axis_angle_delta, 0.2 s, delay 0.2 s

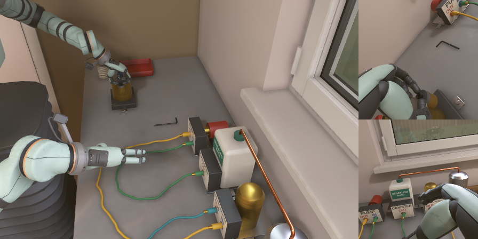R 382 -240 245, 36 70 -62, 89 -45 2, 81, tips 13 -10 103, 18 89 104, 3 90 105. L 388 268 111, -1 0 -100, -100 4 1, 5, tips 14 -27 90, 15 -52 92, 6 -36 62. Base. Camera 404 -759 751, 16 76 -63, 98 -20 1

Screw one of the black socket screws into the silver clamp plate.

right position: 0.1 0.0 0.0
left position: 0.0 0.0 0.0; rotation: 0.01 -0.01 1.00 50.1; gripper: 0.5; thumb: -0.1 0.0 0.0; index: 0.0 0.0 0.0; middle: 0.0 0.0 -0.1
base: 0.0 0.0 0.0
